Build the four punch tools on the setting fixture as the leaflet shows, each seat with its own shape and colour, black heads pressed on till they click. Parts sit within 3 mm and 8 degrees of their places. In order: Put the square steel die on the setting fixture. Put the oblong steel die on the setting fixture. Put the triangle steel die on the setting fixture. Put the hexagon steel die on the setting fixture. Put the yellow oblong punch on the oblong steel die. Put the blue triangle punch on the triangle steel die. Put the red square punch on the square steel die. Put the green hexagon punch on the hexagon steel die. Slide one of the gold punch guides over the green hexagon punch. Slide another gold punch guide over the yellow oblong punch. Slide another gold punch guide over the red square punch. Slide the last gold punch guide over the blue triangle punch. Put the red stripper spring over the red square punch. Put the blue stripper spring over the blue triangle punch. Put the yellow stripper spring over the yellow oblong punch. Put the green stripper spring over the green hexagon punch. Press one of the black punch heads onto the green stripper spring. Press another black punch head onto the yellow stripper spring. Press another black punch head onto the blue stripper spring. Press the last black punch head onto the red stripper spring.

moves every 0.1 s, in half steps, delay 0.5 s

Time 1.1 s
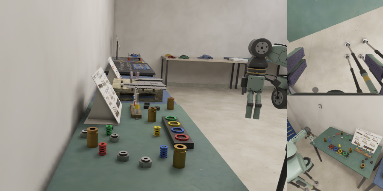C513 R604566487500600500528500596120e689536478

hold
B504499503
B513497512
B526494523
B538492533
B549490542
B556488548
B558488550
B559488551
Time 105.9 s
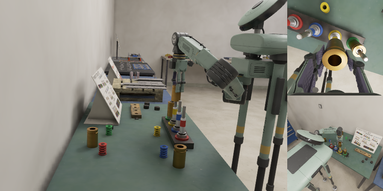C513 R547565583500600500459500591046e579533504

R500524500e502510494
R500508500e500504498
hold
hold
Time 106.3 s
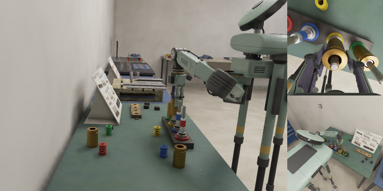C513 R547584583500600500459500591046e579543501

R500500500500500500517
hold
hold
hold
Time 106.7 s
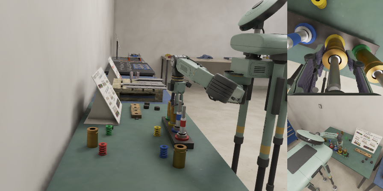C513 R547591583500600500459500591046e579546500

hold
hold
R500486500
R498460498
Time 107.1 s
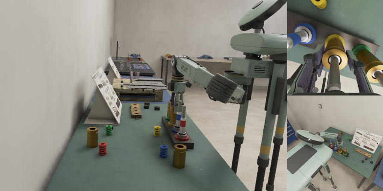C513 R547591583500600500459500591051e579546500

R490448492e514460504
R474456484500500502500e524448504
R452472469e520468500
R429492453498500504500
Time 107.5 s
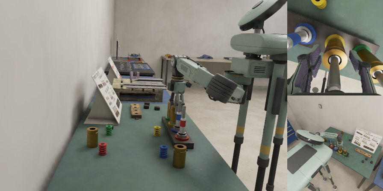C513 R547591583500600500459500591063e579546500

R411506441496500506500
R403508435496500506500
R399510431498500506500e492516500
R399510431498500508500e490512502
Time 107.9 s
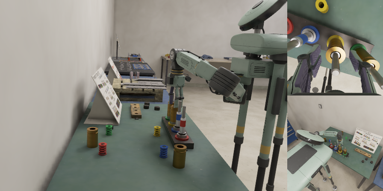C513 R544582581499600500459500591063e582538501

R397510431496500508500e482512506
R397510433496500508500e474514510
R399512433496500508500e472510514
R399512433496500510500e470508516
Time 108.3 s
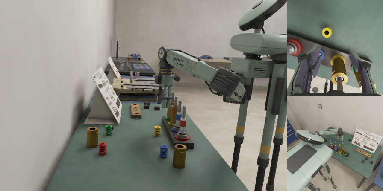C513 R526581569497600498459500591063e581541500

R397510431496500510500e462508522
R397510431496500508500e460508526
R395510431496500508500e452508533
R397510435496500510500e450508537
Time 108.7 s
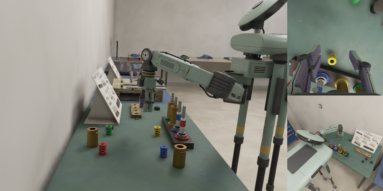C513 R503583554493600497459500591063e577544501

R401510435496500510500e449508541
R409510439496500508500e449508547
R425508451496498508500e455506545
R442506463
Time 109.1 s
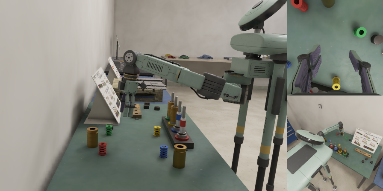C513 R481586539488599495459499591063e569545506

R466504480496500504500
R484502492
hold
hold
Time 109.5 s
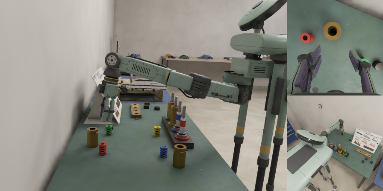C513 R460588525484599494459499591063e557547516

hold
R498524500
R496546500
R496556500
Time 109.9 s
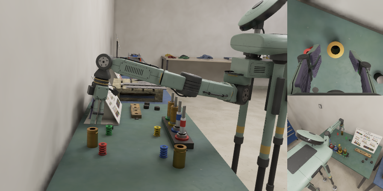C513 R451589519482598492459500591063e551548523

R498554500
R500542500
R500528500500500500460
R500516500500500500460
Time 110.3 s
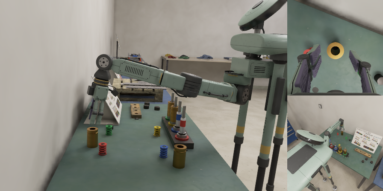C513 R451591519481598492459500591063e551549522

R500506500500500500460
R500502500500500500460
R500500500500500500460
R500500500500500500490
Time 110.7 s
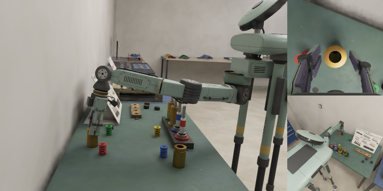C513 R451602519481598492459500591063e551555521

R500500500500500500490
R500500500500500500490
hold
hold
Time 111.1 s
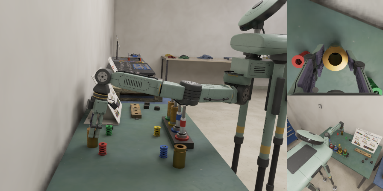C513 R450604519481598492459500591046e551556520

R510474502e512480492
R522446504e522466484
R544414507e536456470
R564400511e550454461
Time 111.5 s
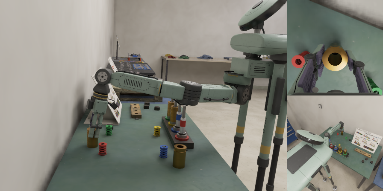C513 R450604519481598492459500591046e551556520

R582402513e565452453
R596416515e571460451
R608432517e579470449
R616444519e587472451
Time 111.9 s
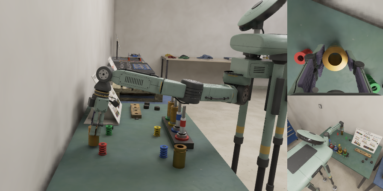C513 R453600519482598492459500591046e554553518

R618450519e589476457
R618450519e586480463
R618450519e582480471
R618448521e584482475
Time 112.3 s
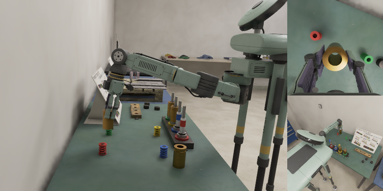C513 R470581522481598491459500591046e567544508

R618448521e584482481
R616450519e582484485
R618452519e592472493
R618452519e604460503
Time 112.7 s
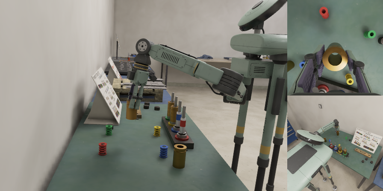C513 R495571526481598491459500591046e586539498

R608460519e594472505
R598470517e576494501
R570490511e554506499
R544504507e536512496
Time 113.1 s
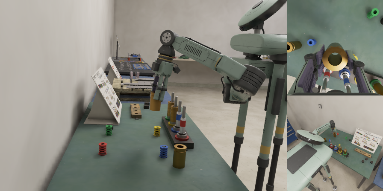C513 R521561531481598491459500591046e605535494

R520506504e516510496
R506500502e504504498
R502496500e502500500
Re502498500
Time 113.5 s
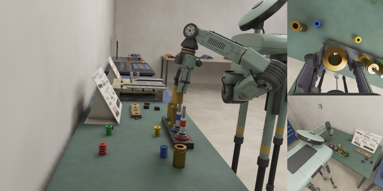C513 R544553535481598491459500591046e625531494

hold
hold
R500500500
R500506500
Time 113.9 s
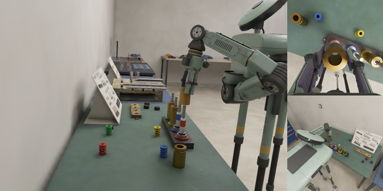C513 R550555536481598492459500591046e629533493

R500522500e520496502
R500542500e534492506
R502560500e530510498
R502572500e516530490
